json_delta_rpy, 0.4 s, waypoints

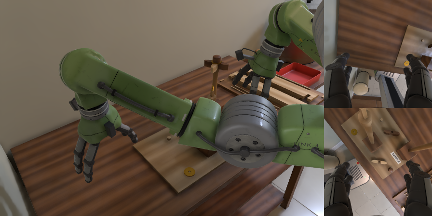R 439 30 987, 14 26 -96, 91 -41 2, 126, tips 18 -74 147, 18 74 147, -18 74 147, -18 -74 147. L 397 487 988, 14 -5 -99, 39 -91 10, 126, tips 18 74 147, 18 -74 147, -18 -74 147, -18 74 147. Base. Camera -97 543 1466, 74 -31 -59, -42 -91 -5

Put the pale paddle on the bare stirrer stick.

{"right": {"position": {"x": -0.5, "y": 5.1, "z": 0.1}, "rotation": {"roll": -0.2, "pitch": 0.0, "yaw": 0.0}}, "left": {"position": {"x": -0.7, "y": 5.0, "z": -2.3}, "rotation": {"roll": -0.2, "pitch": 0.0, "yaw": 0.0}}, "base": {"forward": -0.1, "left": 0.3, "turn_left": 0.0}}
